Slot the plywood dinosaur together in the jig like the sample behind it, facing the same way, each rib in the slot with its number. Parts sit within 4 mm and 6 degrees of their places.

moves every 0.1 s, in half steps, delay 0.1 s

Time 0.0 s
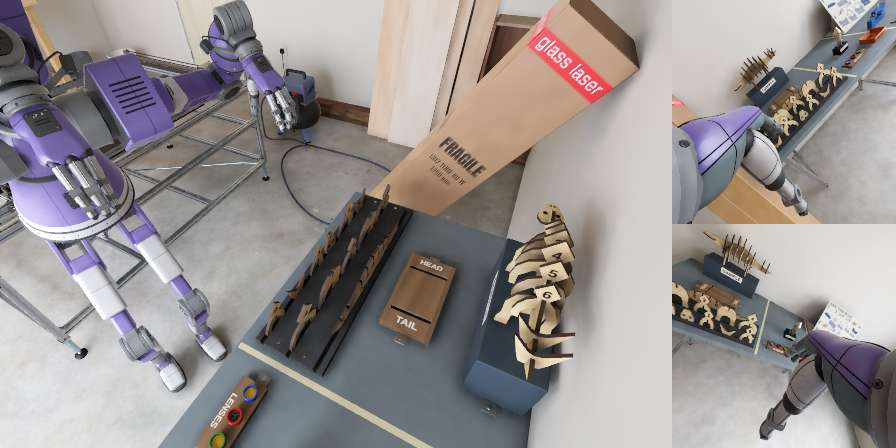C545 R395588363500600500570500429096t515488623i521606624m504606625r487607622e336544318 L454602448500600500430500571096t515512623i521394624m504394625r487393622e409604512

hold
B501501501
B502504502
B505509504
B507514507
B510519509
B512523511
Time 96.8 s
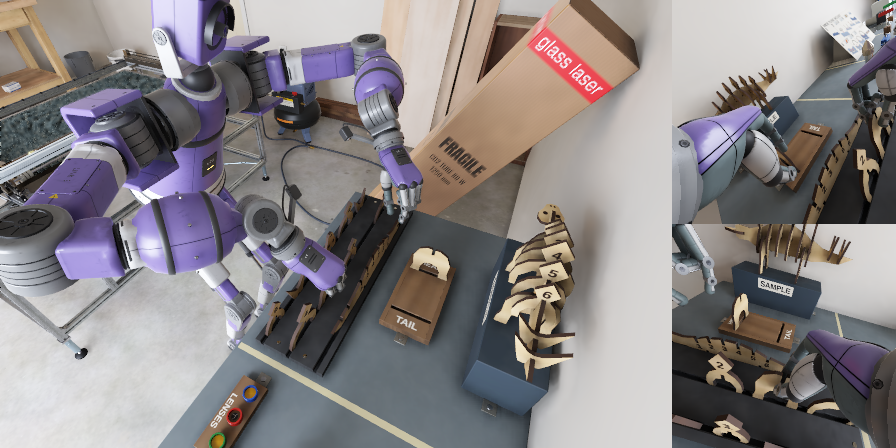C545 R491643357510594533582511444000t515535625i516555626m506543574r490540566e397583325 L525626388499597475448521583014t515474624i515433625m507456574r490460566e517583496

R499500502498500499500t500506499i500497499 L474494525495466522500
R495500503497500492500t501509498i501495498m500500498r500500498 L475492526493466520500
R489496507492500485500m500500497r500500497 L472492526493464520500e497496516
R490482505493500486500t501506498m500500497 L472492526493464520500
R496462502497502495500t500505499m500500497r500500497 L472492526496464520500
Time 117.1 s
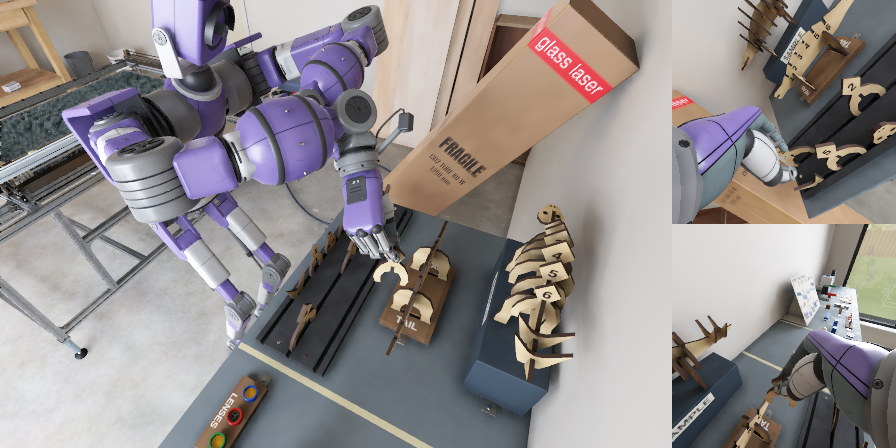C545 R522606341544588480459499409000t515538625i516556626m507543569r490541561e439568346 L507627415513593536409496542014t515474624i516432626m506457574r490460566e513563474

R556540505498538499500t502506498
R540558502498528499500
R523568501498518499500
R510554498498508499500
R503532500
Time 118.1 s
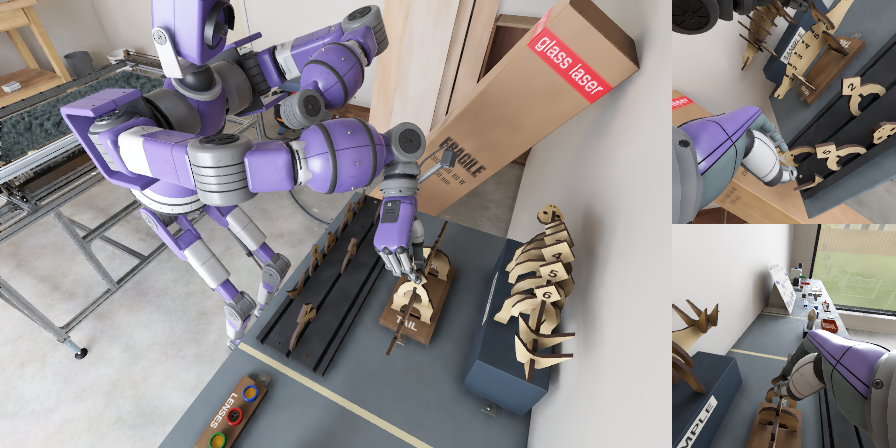C545 R529621341540587471443499418000t515538625i516556626m507543569r490541561e453576358 L507627415513593536409496542014t515474624i516432626m506457574r490460566e513563474

R500510500499498502500
R500518500497494503500
R500524500
R500524500497498500500
R500522500
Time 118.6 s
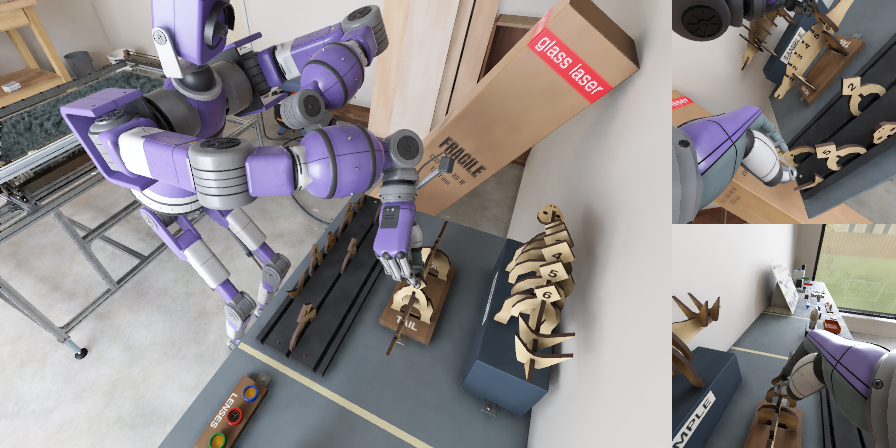C545 R529625341539587471445497416000t515538625i516556626m507543569r490541561e453578358 L507627415513593536409496542014t515474624i516432626m506457574r490460566e513563474

R502520501
R500518500
R500514500
hold
R500502500
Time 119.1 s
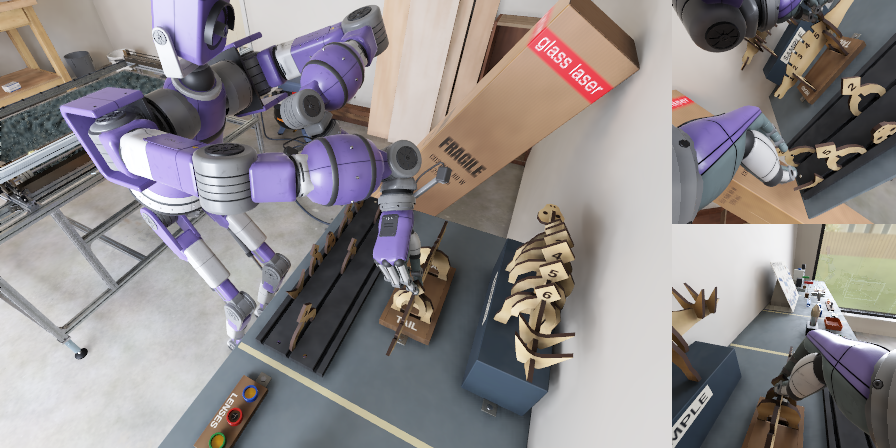C545 R529629341539587470445496416000t515539625i516556626m507543569r490541561e453580358 L507627416513593536409496542014t515474624i516432626m506457574r490460566e513563474

hold
hold
R500500500
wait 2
R500500500498500499500t500503499i500497499
R499500502498500496500t501500500i500499500
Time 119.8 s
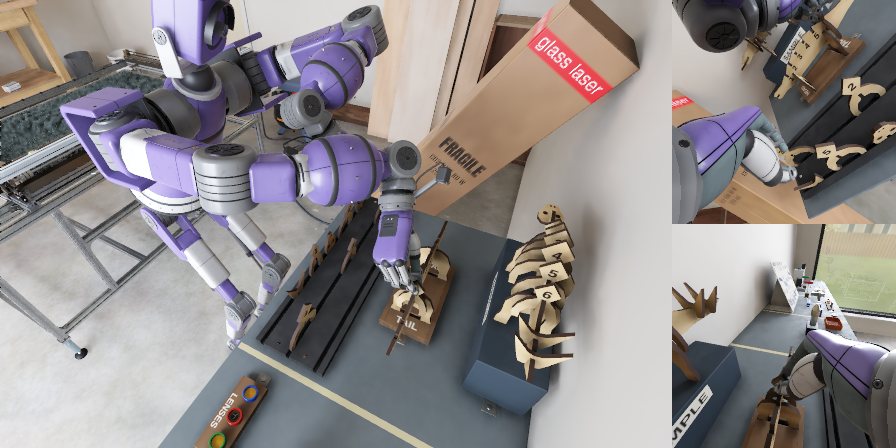C545 R529629341540586470445496416000t515538625i516556626m507543569r490541561e453580358 L507627416513593536409496542014t515474624i516432626m506457574r490460566e513563474

R499500502498500496500t500499500i500501500
R500500500t500498500i500502500
Rt500497500i500502500
R500496500t500497500i500503500
R500486500t500493500i500505500m500500502r500500502
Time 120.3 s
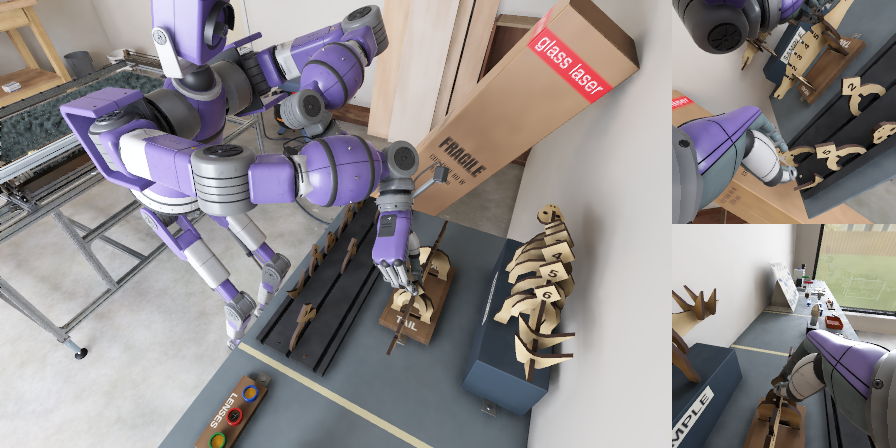C545 R529628342541586469445496416001t515535625i516559626m507543569r490541561e452580357 L507627416513593536409496542014t515474624i516432626m506457574r490460566e513563474

R499476502500496500500i499504500r500499503
R490474505501488498500t500497500m500500502r500499504
R482478511504478498500m500500502
R474488515504468498500m500500502r500500502
R470498519504464498500m500500502
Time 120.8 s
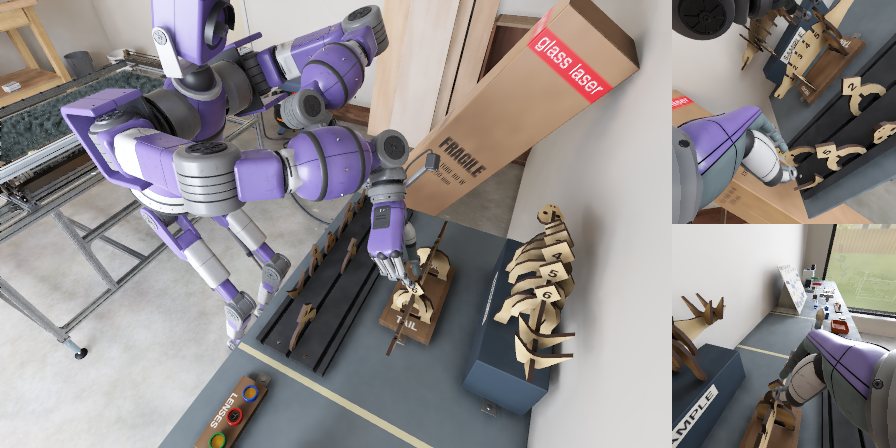C545 R526623344546586477457498410007t515531625i515562626m507543572r490540565e446576351 L507627416513593536409496542014t515474624i516432626m506457574r490460566e513563474

R468504522507462498500m499500502
R468504522508462497500
R468506522507462498500t500501499
R468504522507460498500m500500501
R469504521507460498500 L498502493
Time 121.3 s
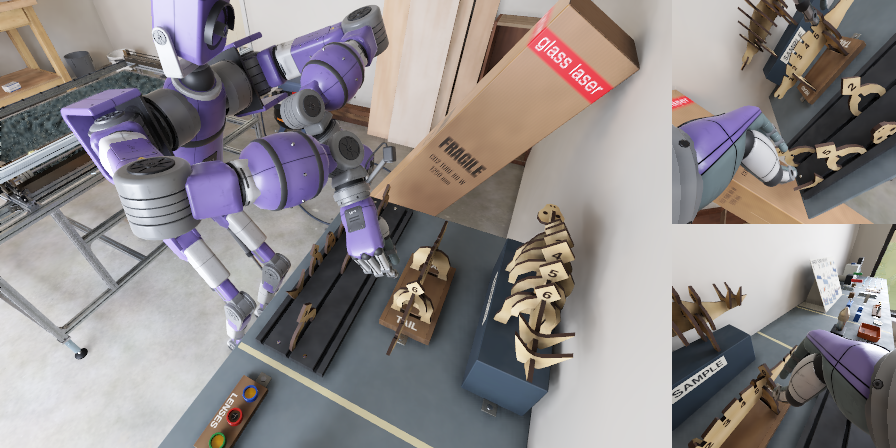C545 R518624350552585498490504401006t515532624i515562626m506543574r490540566e432575339 L507627416513593536409496542014t515474624i516432626m506457574r490460566e513563474

R469504521505460497500 L493508484
R469506521505462497500 L485514466
R471506522507462498500 L479520456
R471506522507462498500 L483518462
R471504522507462498500 L490512475
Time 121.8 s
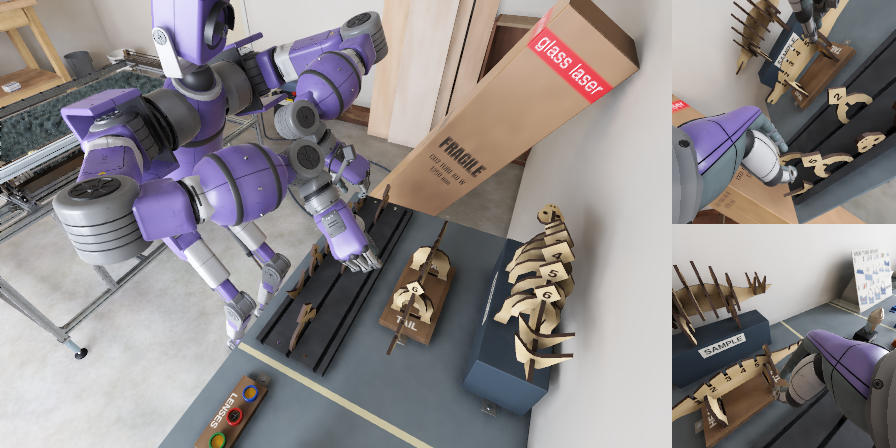C545 R510626357551583520524509403006t515532624i515562626m506543574r490540566e417577330 L503630408513592536409496542014t515474624i516432626m506457574r490460566e512565464

R476502519505470497500 L493504489
R484502513504480498500 L497502497
R493502505501490498500
hold
R500500500
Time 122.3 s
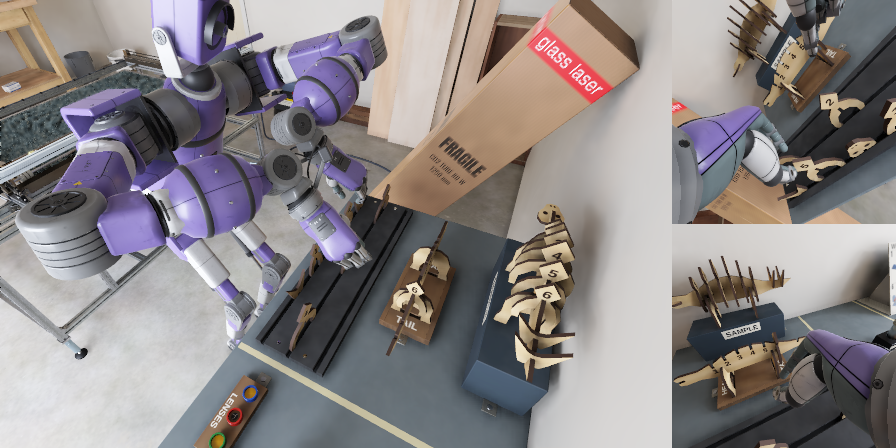C545 R507626360548582531540510409006t515532624i515562626m506543574r490540566e410579328 L502631406513593536409496542014t515474624i516432626m506457574r490460566e511566462

hold
hold
hold
hold
hold
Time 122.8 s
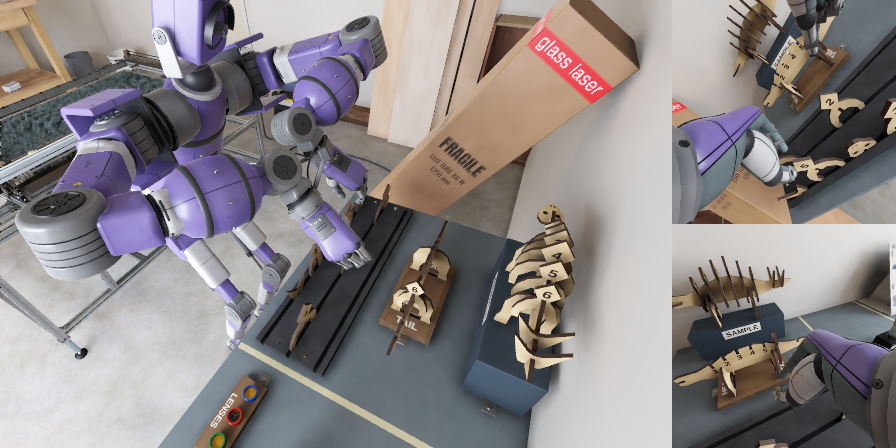C545 R507626360548582531540510409006t515532624i515562626m506543574r490540566e410579328 L502631406513593536409496542014t515474624i516432626m506457574r490460566e511566462

hold
R497500503502494501500t500494500i500505499 L497522500t500495500i500507499e501506496
R492502506503486500500e481498494 L495544503e500518487
R481504513504474498500e465502491 L495544503t500495500i500507500
R473504519505464497500e449506488 L496528502t500495500i500505500
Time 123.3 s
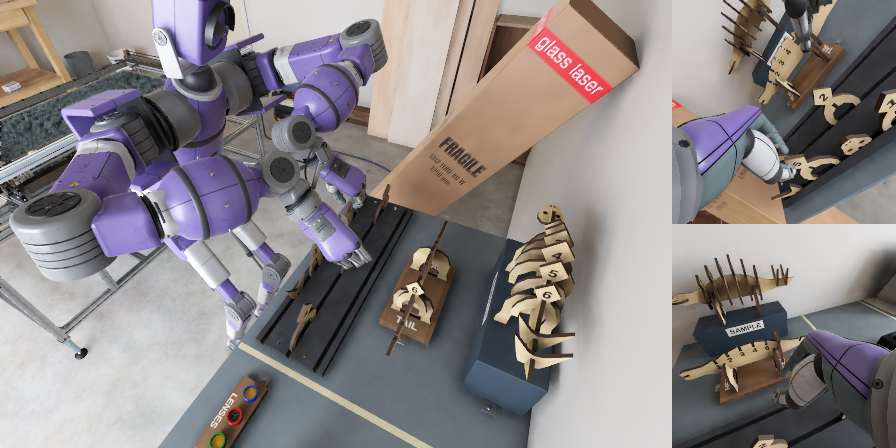C545 R505626362545581536548512413013t515527624i515566625m506543575r490540566e407579327 L502637407513592536409496542007t515469625i516439625m506457574r490460566e512568461

R469504524505460497500 Lt499495500i500505500
R468506525507460498500 Lt500495500i501506500
R471504525507460498500 L500498500500498500500t500495500i501505500
R473506522507462498500 Lt500495500i501506500
R479506516505468497500 Lt500499499i500503499
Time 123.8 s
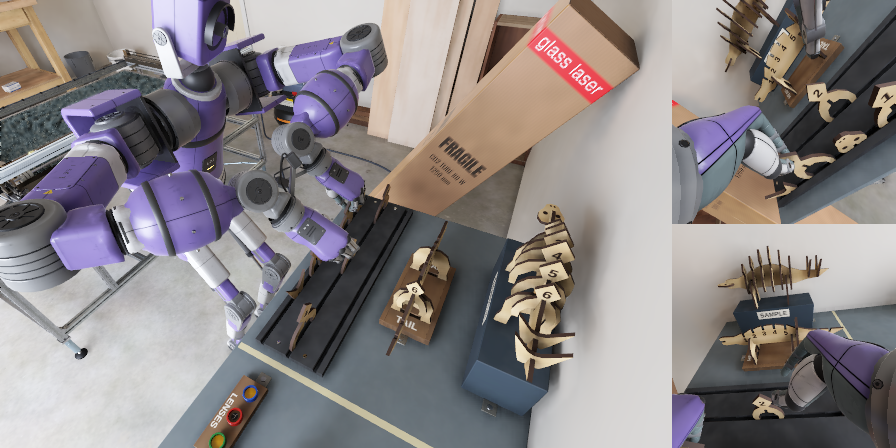C545 R497628369531578554575514436014t515526624i515567625m506543575r490540566e395581325 L501639407512593536409496541000t515463625i516445626m506457574r490460566e512569460

R487504510504480498500 Lt500496498i500506498m500500499r500500499
R495500506501490498500 L493500505497500492500i501505498m500500497r500500497
L486496507492500485500t501493498i501505498e491476489
R500500500 L488482505493502486500m500500497r500500497e485458493
L496464502e484458500
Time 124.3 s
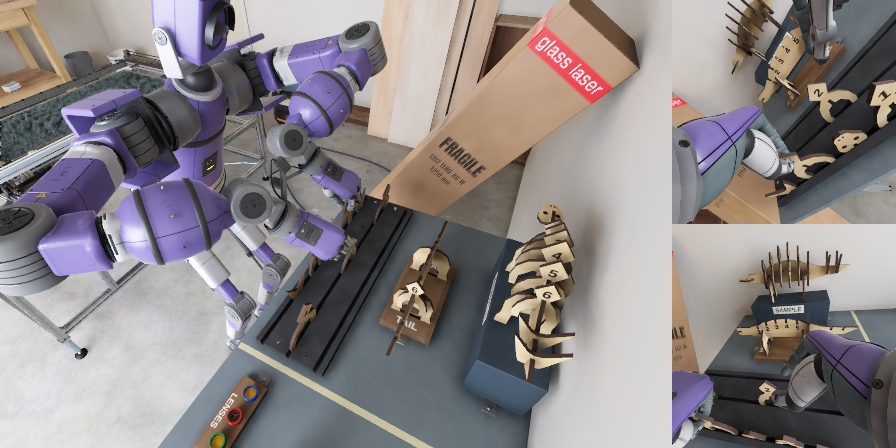C545 R495628370527577558581514443014t515526624i515567625m506543575r490540566e393582325 L500637408519593532409504542000t515463624i516446626m506457571r490460563e510565459

L500436500t501495499i501506499m500499498r500499498e489456517
L504410495500504500500e488450529
L510394482500516500500e487448536
L516392469500526500500e488452539
L522400456500534500500e496472533
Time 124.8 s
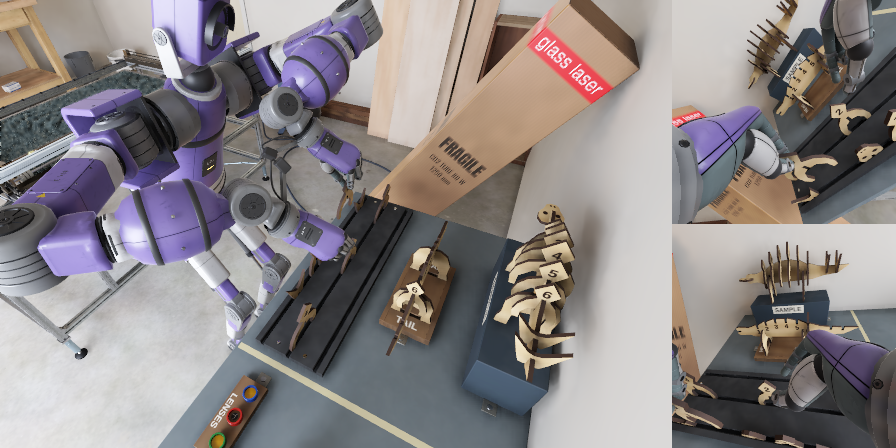C545 R495628370527577558581514443014t515526624i515567625m506543575r490540566e393582325 L502613403523593529415505553000t515463625i517446626m506456569r490459561e507553466

L526410451498538499500e499486528
L528440448498540499500
L529474451498538499500
L528492448498540499500
L529498451497538500500
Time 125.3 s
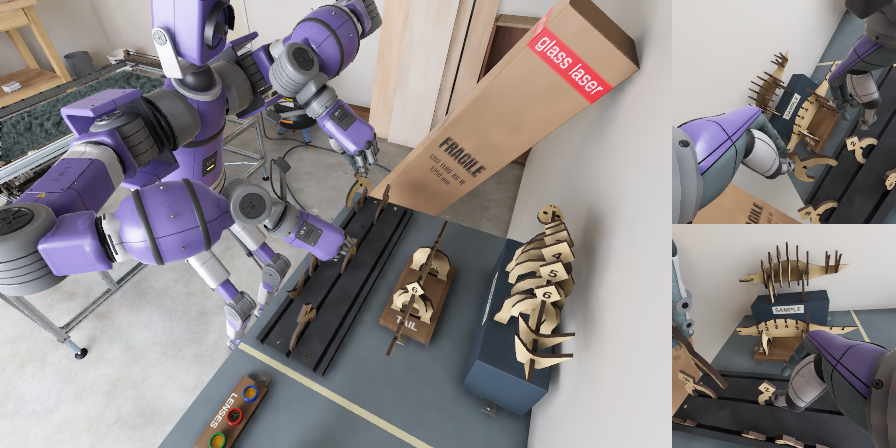C545 R495628370527577558581514443014t515526624i515567625m506543575r490540566e393582325 L509602390532593519439505579000t515464625i517446626m506456569r490459561e508553470

L530500449497540500500
L529502451497540500500
L527500450498540499500
L528500448498540499500e508520497
L528500448498538499500e506520492
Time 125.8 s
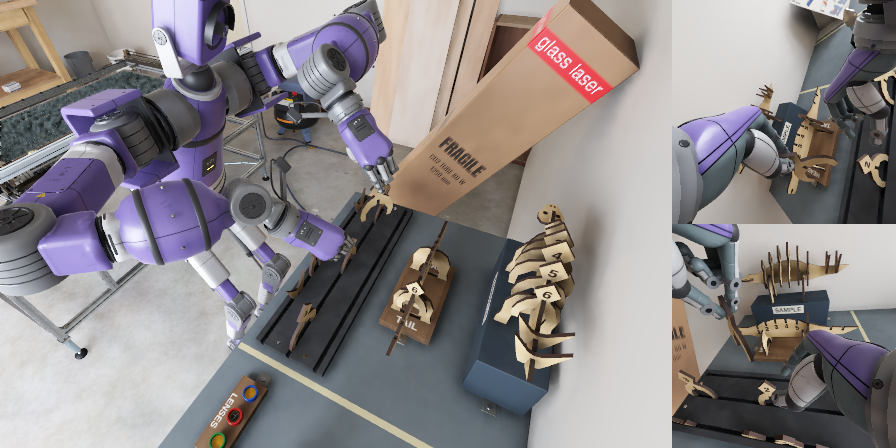C545 R495628370527577558581514443014t515526624i515567625m506543575r490540566e393582325 L517602376537593506469506595000t515464625i517446626m506456569r490459561e511559470

L529502451497538500500e508524491
L529502451497540500500e508528488
L529500451497540500500
L529500451498540499500
L531498448497540497500
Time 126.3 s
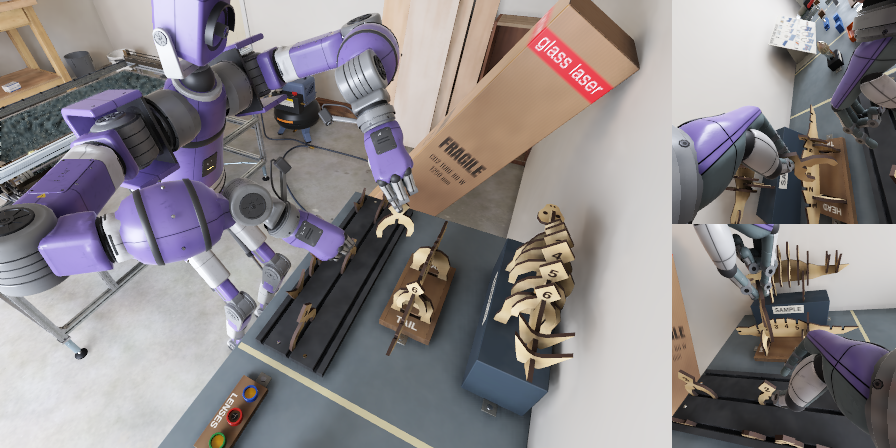C545 R495628370527577558581514443014t515526624i515567625m506543575r490540566e393582325 L525602363536593492503507600000t515464625i517446626m506456569r490459561e512566465

L531500448498538499500
L530504449498538499500
L529516451498540499500
L529534454497538497500
L523554467498528499500
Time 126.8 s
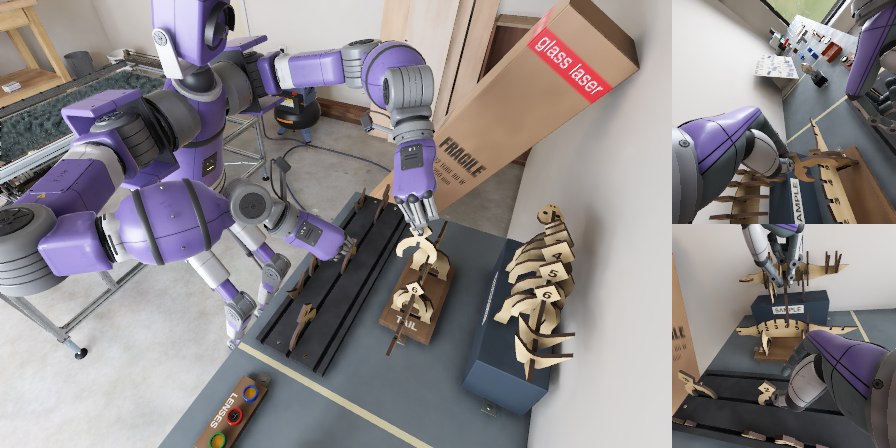C545 R495628370527577558581514443014t515526624i515567625m506543575r490540566e393582325 L531605351532593480533509594000t515464625i517446626m506456569r490459561e510576453

L515566479498520499500
L508552491e499526492
L503532497
L500512500
hold
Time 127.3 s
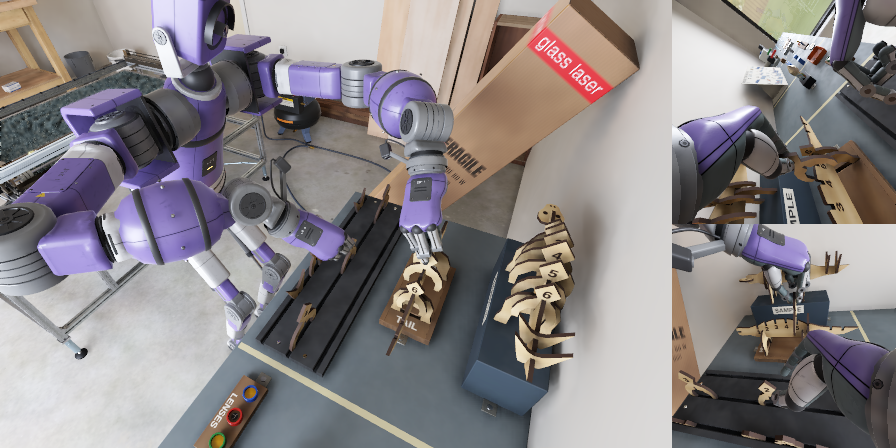C545 R495628370527577558581514443014t515526624i515567625m506543575r490540566e393582325 L533616348530592477541509591000t515464625i517446626m506456569r490459561e510583449

hold
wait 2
L499500502495504503500
L496502502491506508500
L497512503492504506500
L499520502
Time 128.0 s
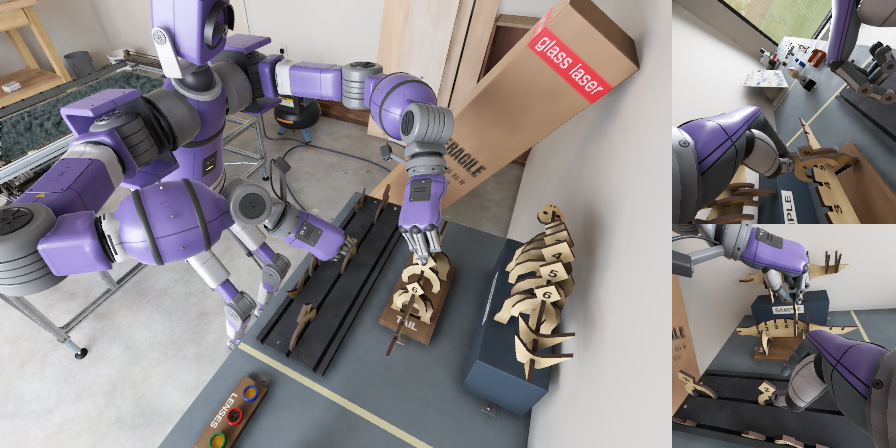C545 R495628370527577558581514443014t515526624i515567625m506543575r490540566e393582325 L532617348527592472543514589000t515464625i517446626m506456569r490459561e511586451

L500526500
L500524500
L500522500
L500522500
L500518500
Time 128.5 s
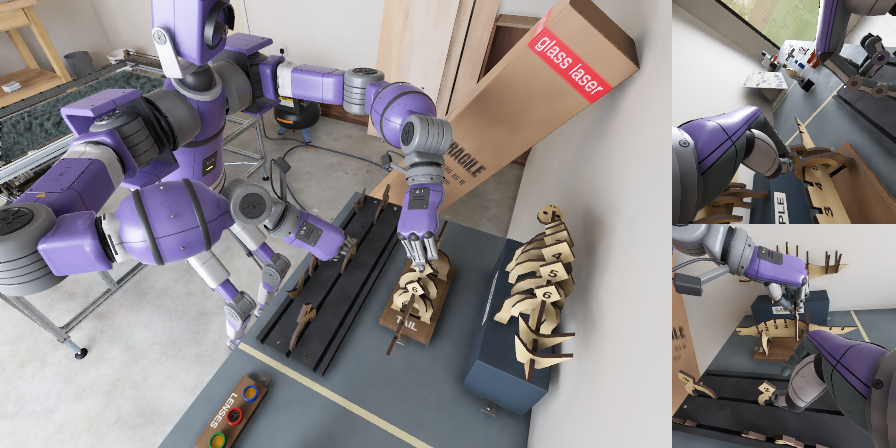C545 R495628370527577558581514443014t515526624i515567625m506543575r490540566e393582325 L532623348527592472543515589000t515464625i517446626m506456569r490459561e511589452

L500512500
L500506500
hold
hold
hold
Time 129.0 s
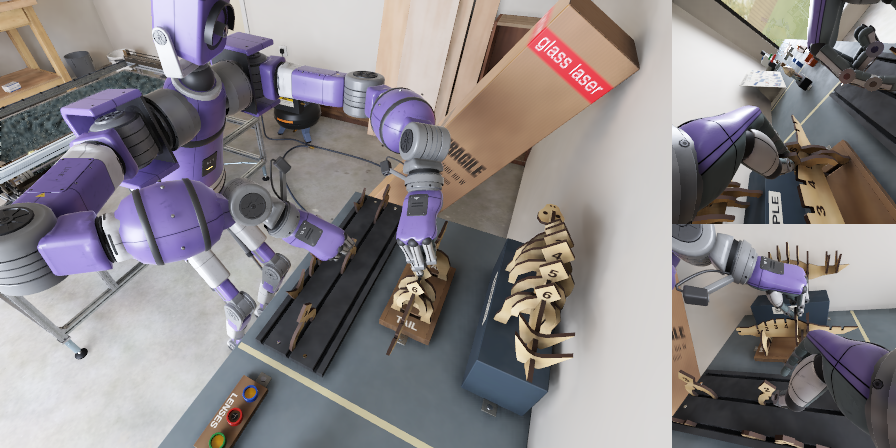C545 R495628370527577558581514443014t515526624i515567625m506543575r490540566e393582325 L532625348527592472543515589000t515464625i517446626m506456569r490459561e511590452

hold
R494498495 L500500500502500504500t501497499i500503499
R483498486 L500500500503500505500t501500500i500501500
R463494466499498502500 Lt500501500i500499500
R448492450497498500500 Lt500502500i500498500
R435488437497498500500 Lt500502500i500498500
R431488436497498500500 L501496498t500503500i500497500
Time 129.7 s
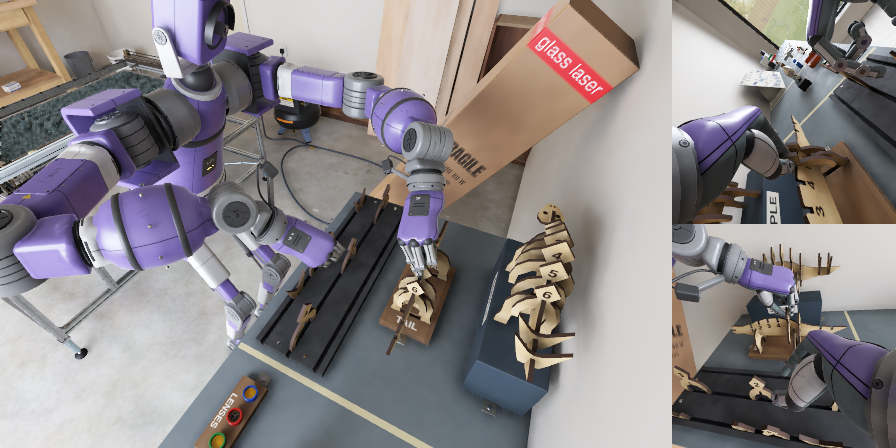C545 R485626361527578557582513444014t515526624i515567625m506543575r490540566e380584325 L532625348524593473543515589000t515466625i516445626m506456569r490459561e511590451

R428488433497498500500 L501484498t500508500i499490500m500500502r500501502
R431490436497498500500 L497474500500498500500t500510499i499488499m500501504r500501503
R434490436497498500500 L486472507500488500500t500506499r500501504
R439490442497498500500 L477478512501478498500t500502500m500500503r500500503e512464532
R455492457497498500500 L466490518503468500500i499499500m500500502
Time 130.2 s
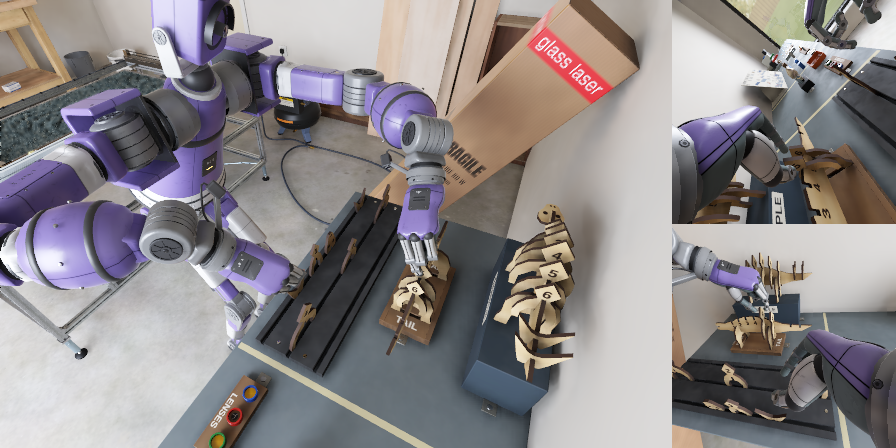C545 R468624344526579555582512445014t515526624i515567625m506543575r490540566e359588330 L530620349527593475536514592015t515474624i516433625m506457573r490460565e512585454

R474496475 L458504522502464501500r500500501
L452510522502462501500
R497500497 L454512524502462501500
L454512524502460501500
L455512522502460501500e494474498
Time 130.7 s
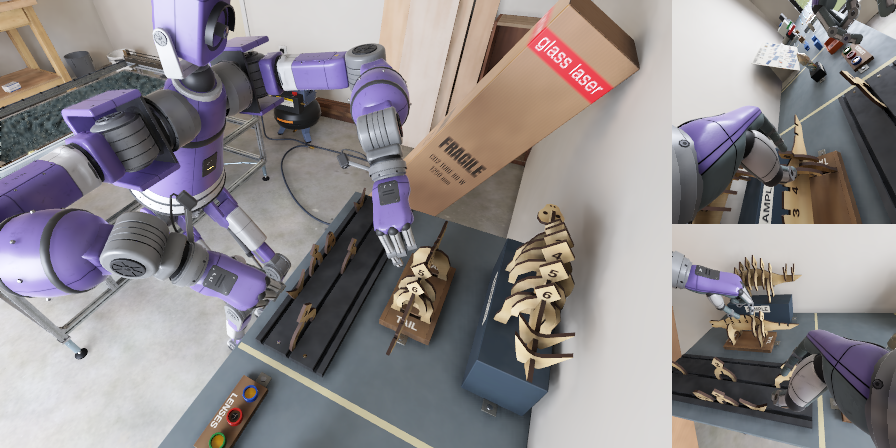C545 R464623341525580555583511445014t515526624i515567625m506543575r490540566e356589331 L520622356533593487504513599015t515474625i515432625m506457574r490460566e513576460

L453512521502460501500e490476487
L453510521502460501500e488480480
L455512522502460501500e486486473
L455508522503460500500e485488469
L456512523503460500500e481490463
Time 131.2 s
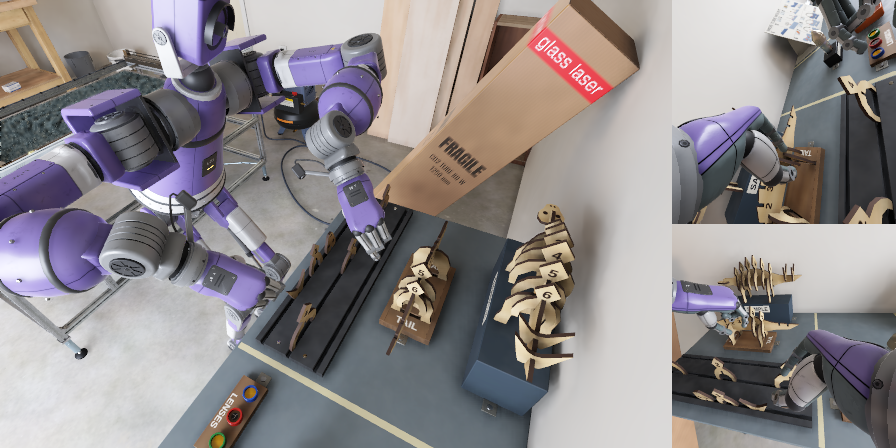C545 R464623341525580555583511445014t515526624i515567625m506543575r490540566e356588331 L509624361536593498473512596015t515474625i515432625m506457574r490460566e510572455

L456510521503460500500e478488461
L455512522503460500500e475492455
L456510521503460500500e475492458
L456512523503460500500e472494455
L458510522503460500500
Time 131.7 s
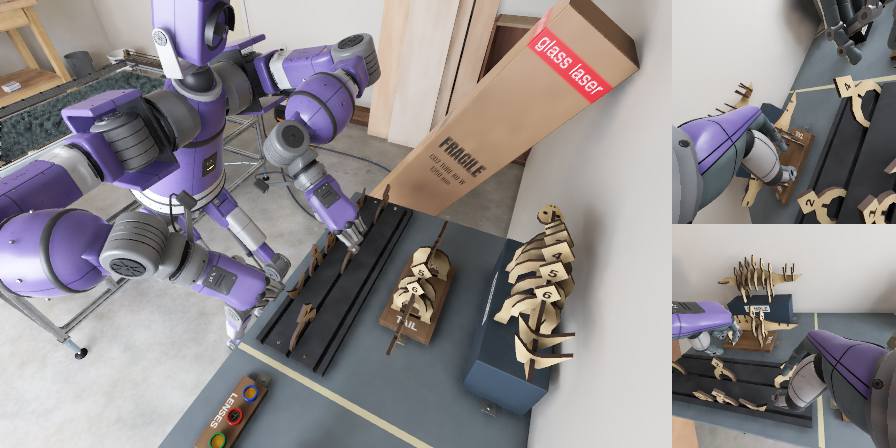C545 R464623341525580555583511445014t515526624i515567625m506543575r490540566e356589331 L497627368533593514439510579015t515474625i515432625m506457574r490460566e504570445

L458510522503460500500
L458512522503462500500
L458512522503462500500e472524455
L459512520503462500500e475536458
L466518518503466500500e479534463
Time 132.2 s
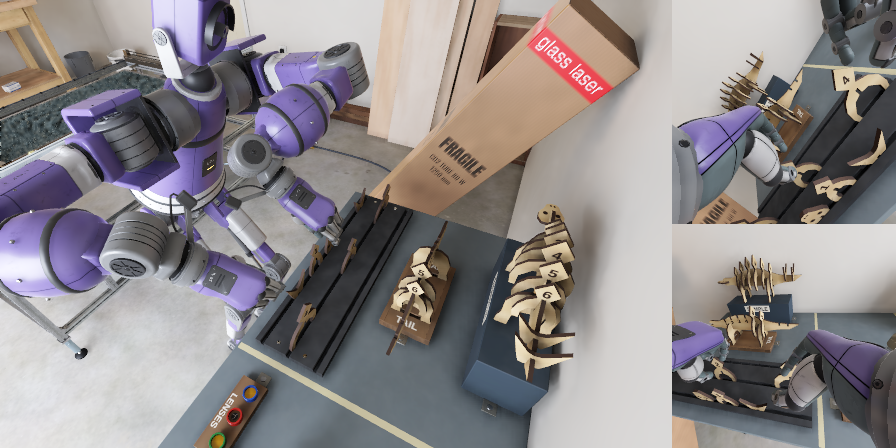C545 R464623341525580555583511445014t515526624i515567625m506543575r490540566e356588331 L486630374527593526416509553015t515474625i515432625m506457574r490460566e498574434

L471524515502472501500e481532470
Re501498498 L484524510502482501500e489522482
L495520503
L500510500
L500508500
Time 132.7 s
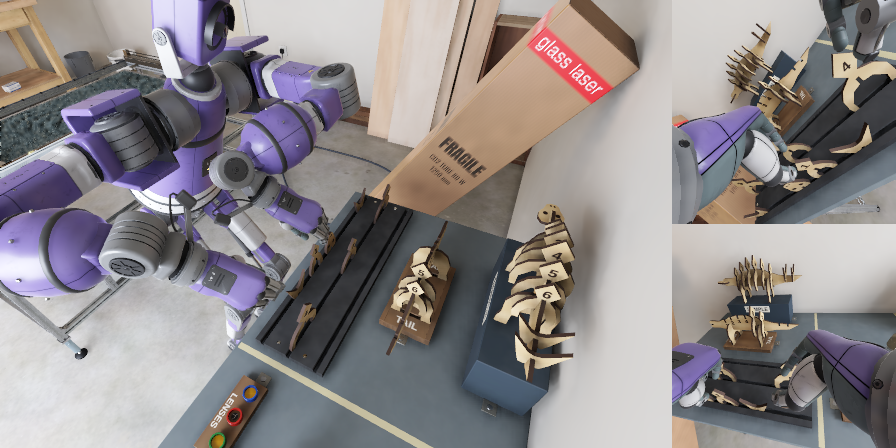C545 R464623341526580555583511445014t515526624i515567625m506543575r490540566e356588331 L482634376522593530409508541015t515474625i515432625m506457574r490460566e495579430

hold
hold
L500520500t500494500i500505500
L500538500
L500538500i501506500
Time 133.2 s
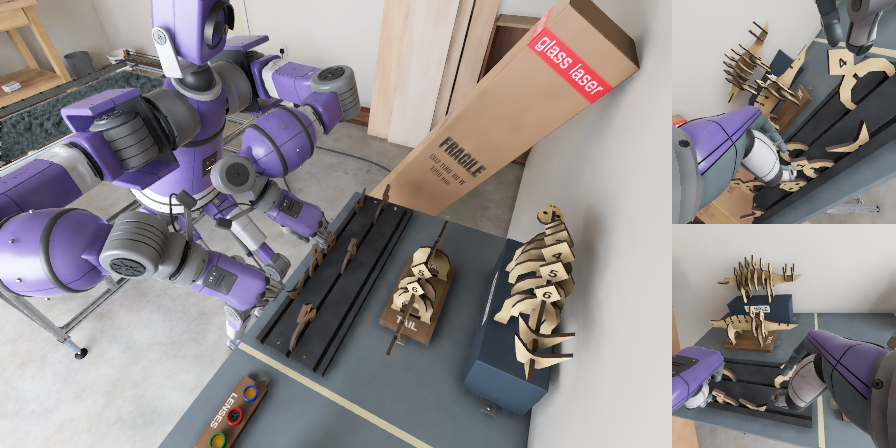C545 R464623341525580555583511445014t515526624i515567625m506543575r490540566e356588331 L482639376522593531409508542009t515470625i515436626m506457574r490460566e495581429

L500524500t500495500i501506500
L500512500t500495500i501506500
Lt500495500i500506500
Lt500495500i501506500
Lt500495500i501506500
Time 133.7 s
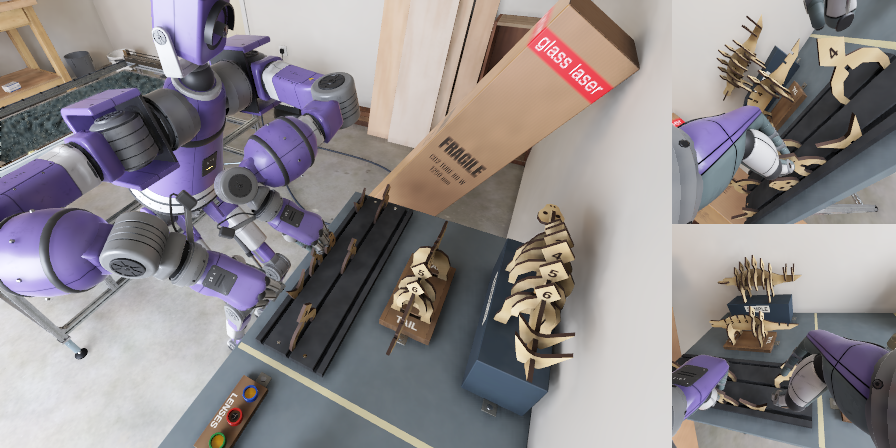C545 R464623341525580555583511445014t515526624i515567625m506543575r490540566e356588331 L482642376522593530409508542000t515463625i516444626m506457574r490460566e495583429

Lt500498500
Lt500496498i500505498m500500499r500500499
Lm500500497r500500497
L500498500t501491498i501507498
L500486500m500500497r500500497
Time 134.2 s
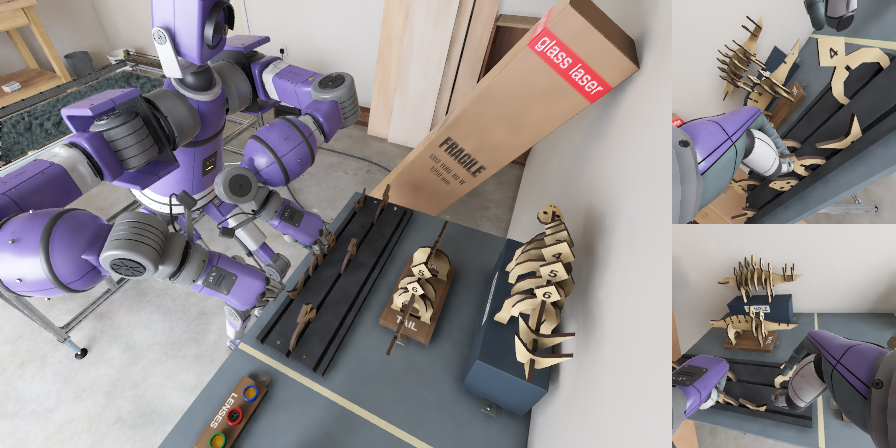C545 R464623341525580555583511445014t515526624i515567625m506543575r490540566e356588331 L482642376522593530409508542000t515462625i516445626m506457571r490460563e495583429

L500466500
L502436501t501493498i501508497m500500497r500499498
R502500501e500502500 L506408500498504499500e503442515
R508502506e508498497 L520394498500516500500e507416532
R517504514 L534392500501528498500e511402549
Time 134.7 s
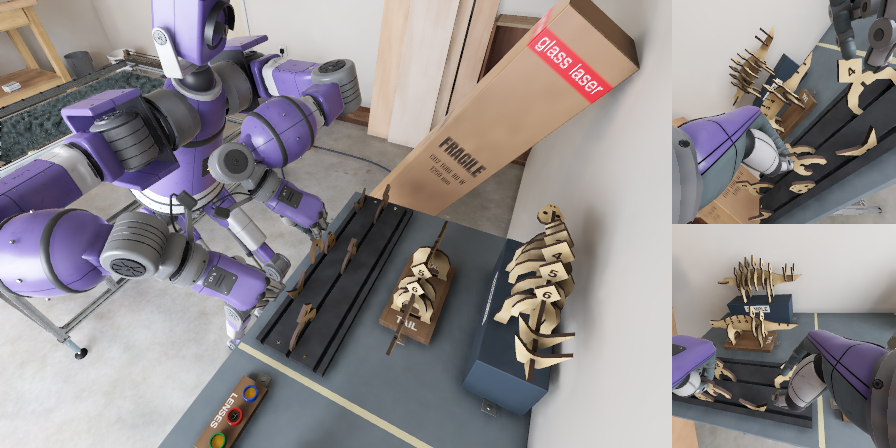C545 R465623342526579555583511445014t515526624i515567625m506543575r490540566e357588331 L484622376525593528413509548000t515462625i516445626m506457568r490459561e496572432

R537508534 L548398502501534498500e515400568
R554514551502502501500 L554412501500538500500e520426572
R567516563503502500500 L557440501500540500500
R572518564503502500500e580480477 L557470501500540500500
R573520565503502500500e587478482 L555494500500538500500e545522562
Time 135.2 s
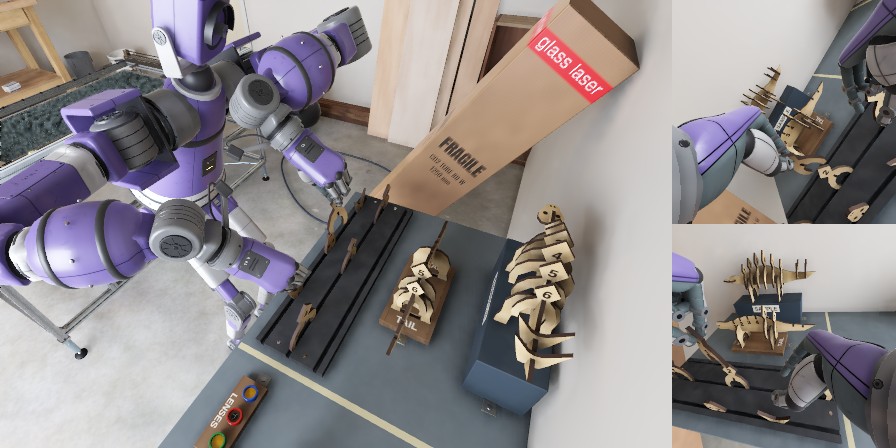C545 R478627354526579556582513444014t515526624i515567625m506543575r490540566e371585326 L497606376533592520431509572000t515462625i516445626m506457568r490459561e502557450

R570518565e594482485 L558500500500538500500
R572518567503502500500e597488491 L558504500500540500500
R570516565 L557498501497540500500
R569516564503502500500 L557500501499540502500
R564516557503502500500 L557500501500538500500
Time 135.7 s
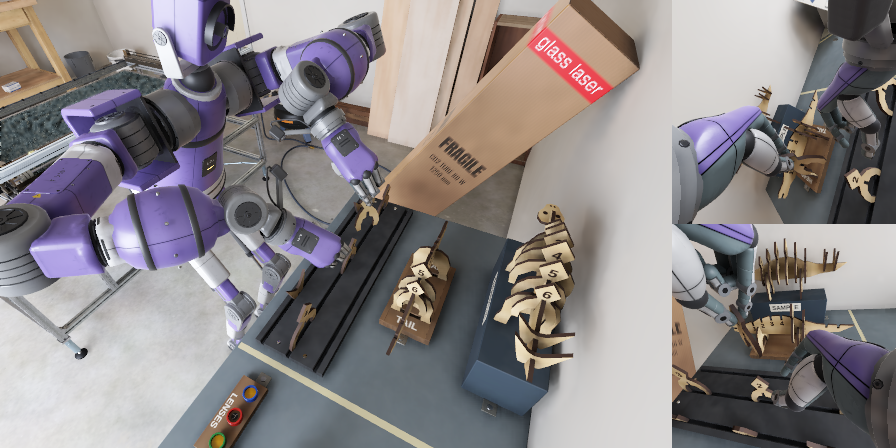C545 R498631372526578558582514444014t515526624i515567625m506543575r490540566e396582325 L513606376537593506463509593000t515462625i516445626m506457568r490459561e511564465

R546510542 L558500500500538500500
R526508525501500498500 L557500501498540499500
R511502509 L558500502498540499500
L557500501500540500500
L558500500500540500500
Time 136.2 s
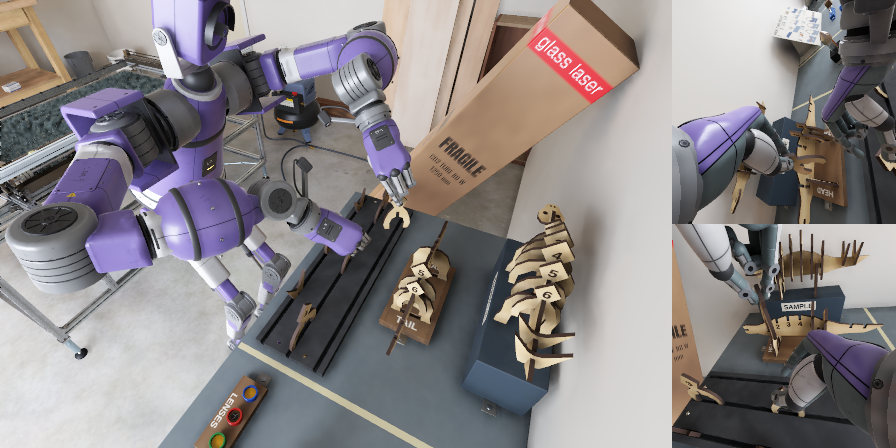C545 R503633377527577558581514444014t515526624i515567625m506543575r490540566e405583326 L528606375537593493497509600000t515462625i516445626m506457568r490459561e516572476

R500500500 L560498501500540500500
L560500501498538499500e505522507
L560504501498538499500
L560520501500538497500
L555540500500538497500
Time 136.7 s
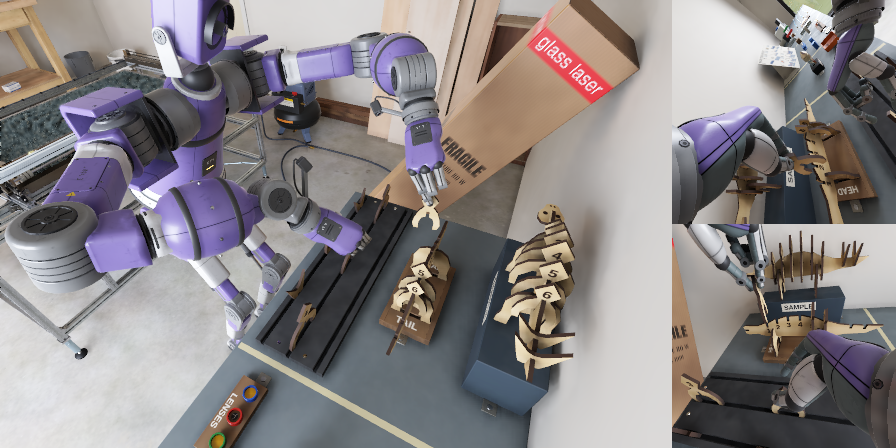C545 R503633377527577558581514444014t515526624i515567625m506543575r490540566e405583326 L543608375533592480530510595000t515462625i516445626m506457568r490459561e517579476

L541558498498530499500
L524566500500520500500
L510554501
L503534500
L500514500500500497500
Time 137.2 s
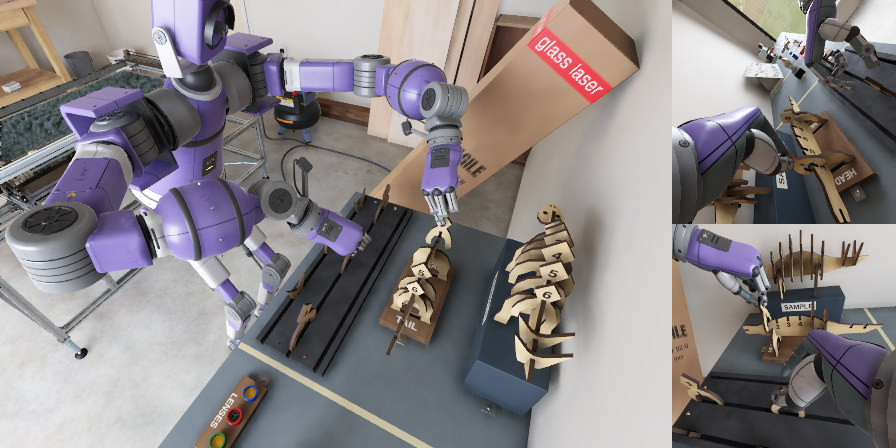C545 R503633377527577558582514444014t515526624i515567625m506543575r490540566e405583326 L547620375530592476541510591000t515462625i516445626m506457568r490459561e517588474

hold
hold
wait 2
L498500499504502501500
L497504500506502502500
L497512500504502501500
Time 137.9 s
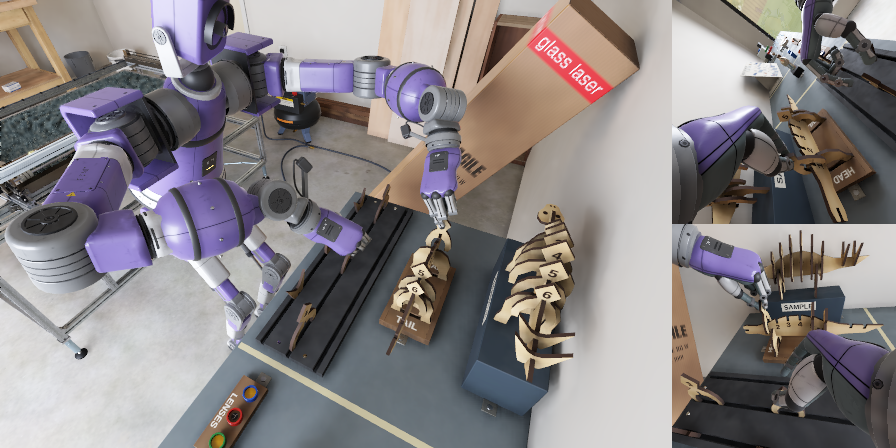C545 R503633377527577558581514444014t515526624i515567625m506543575r490540566e405583326 L547621375530593478542508590000t515462625i516445626m506457568r490459561e517588473

L499522502
L500524500e502502501
L500524500e502504501
L500520500
L500520500
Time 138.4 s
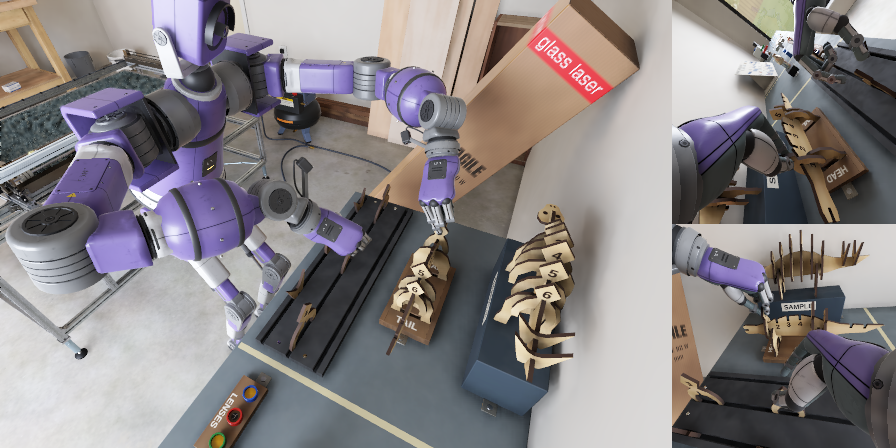C545 R503632377527577558582514444014t515526624i515567625m506543575r490540566e405583326 L547627375530593479543507590000t515462625i516445626m506457568r490459561e517590473

L500518500
L500514500
L500508500
hold
hold
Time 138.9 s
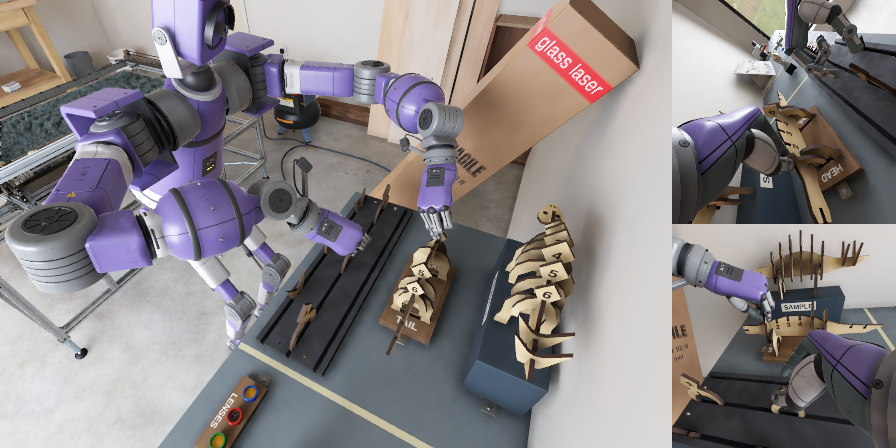C545 R503633377527577558581514444014t515526624i515567625m506543575r490540566e405583326 L547630375530593478543507590000t515462625i516445626m506457568r490459561e517592473

hold
hold
R496522502t500504500i500497500 L500500500503500503500t501496499i501504499
R495544503 L501500498503500505500t500501500i500501500
R495546503t500504500 L501500498i500499500
R497528500t500503500i500497500 Lt500502500i500499500
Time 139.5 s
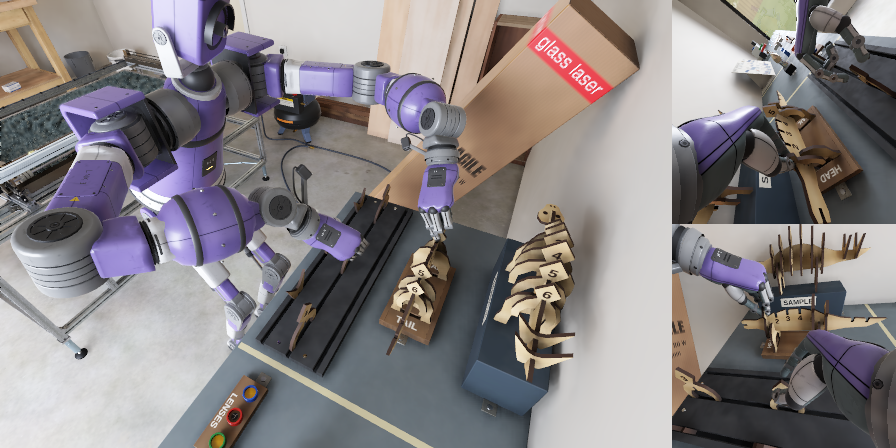C545 R502639377527577558582514444009t515530624i516565625m506543574r490540566e405587326 L547629375527594480542507590000t515463625i516445626m506457568r490459561e517591472

R499512502t500503500i500497500 Lt500502500i500497500
Rt500503500 L500496500t500503500i499497500
Rt500503500i500497500 L500486500t500507500i499491499m500500502r500500502
Rt500503500i500497500 L500476503500498503500t500509499i499489499r500501504
Rt499503500i500497500 L497474510498490509500i499491499m500500502r500501504
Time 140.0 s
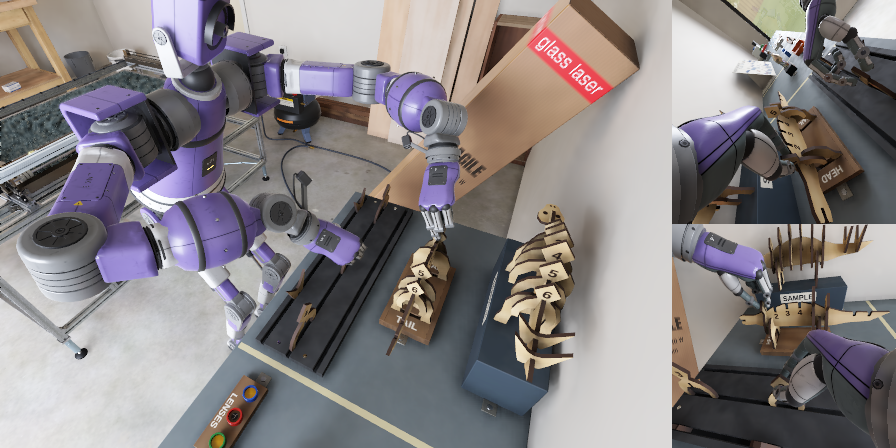C545 R502641378527577558581514444003t516534624i516560625m506543574r490540566e405588326 L547627375527594480542507590008t515470625i515437625m506457570r490459563e517590472

Rt499503500i500496500 L494478519497480516500m500500502
R492498503497500492500t499503500 L492486528496474520500i500499500m500500502r500500502
R486494507492500485500t500503500i500496500e480510496 L490494531496470523500m500500502
R489484507493500486500t500504500i500496500e484498497 L488500532496470523500m500500502
R497466503i500497500 L487500534495468525500m500500502
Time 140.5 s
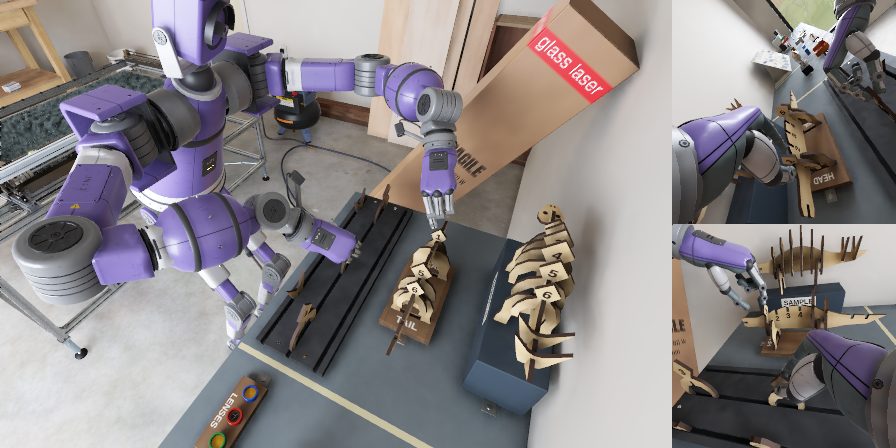C545 R501639378532577555582506443000t515537624i516556626m506543574r490540566e402589325 L544624381515597482519515597015t515474624i515432625m506457572r490460566e518589481

R503438500500502500500t501503499i501497499m500500499 L489500535495468525500e501494548
R504410498499506502500i501496498m500500497r500500498 L489500535495470525500e498492548
R511394499500516500500t501505498i501494498r500500497 L489498535495470525500
R521392497500526500500m500500497 L489500535495468525500
R529406496499534502500t500506499i500495499m500500497r500500497 L489504535496468526500
